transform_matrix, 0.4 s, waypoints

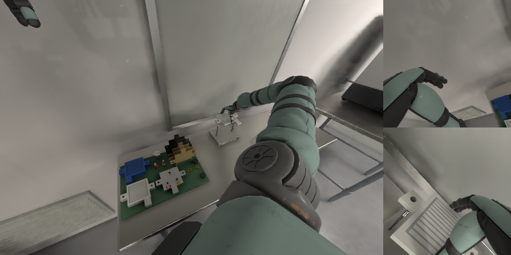R 358 -711 178, 2 -1 -100, 93 -37 2, 81, tips 13 -18 99, 18 94 102, 3 94 103. L 424 -77 688, 0 0 -100, -100 0 0, 81, tips 13 10 103, 18 -89 104, 3 -90 105. Base. Head -46 41. Camera 52 -65 692, 52 -54 -66, -72 -70 0
right matrix: 0.366 0.930 0.016 0.358 0.931 -0.366 -0.006 -0.711 0.000 0.017 -1.000 0.178; gripper: 0.081; thumb: 0.013 -0.018 0.099; index: 0.018 0.094 0.102; middle: 0.003 0.094 0.103
left matrix: 0.001 -1.000 -0.003 0.424 -1.000 -0.001 0.001 -0.077 -0.001 0.003 -1.000 0.688; gripper: 0.081; thumb: 0.013 0.010 0.103; index: 0.018 -0.089 0.104; middle: 0.003 -0.090 0.105
base: 0.000 0.000 0.000
head: -0.798 0.721

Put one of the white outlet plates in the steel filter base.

right matrix: 0.380 0.925 0.024 0.357 0.925 -0.380 -0.012 -0.712 -0.002 0.027 -1.000 0.176; thumb: 0.011 -0.005 0.103; index: 0.017 0.075 0.107; middle: 0.003 0.085 0.104
left matrix: 0.000 -1.000 -0.001 0.423 -1.000 0.000 0.000 -0.076 0.000 0.001 -1.000 0.688
